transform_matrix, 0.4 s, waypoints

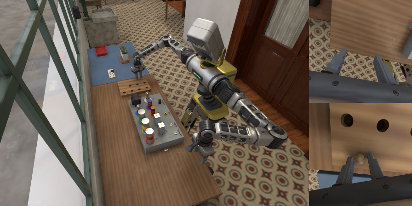R 321 -568 46, 0 0 -100, 96 28 0, 30. L 324 403 208, 0 0 -100, -6 -100 0, 60. Base. Camera 697 768 1020, -27 -68 -69, -92 38 -2
right matrix: -0.281 0.960 -0.001 0.321 0.960 0.281 0.004 -0.568 0.004 0.000 -1.000 0.046; gripper: 0.030
left matrix: 0.998 -0.059 0.005 0.324 -0.059 -0.998 0.001 0.403 0.005 -0.001 -1.000 0.208; gripper: 0.060
base: 0.000 0.000 0.000

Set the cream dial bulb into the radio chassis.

right matrix: -0.277 0.961 0.001 0.321 0.961 0.277 -0.001 -0.568 -0.002 0.001 -1.000 0.046; gripper: 0.024
left matrix: 0.998 -0.066 0.003 0.324 -0.066 -0.998 -0.002 0.403 0.004 0.002 -1.000 0.208
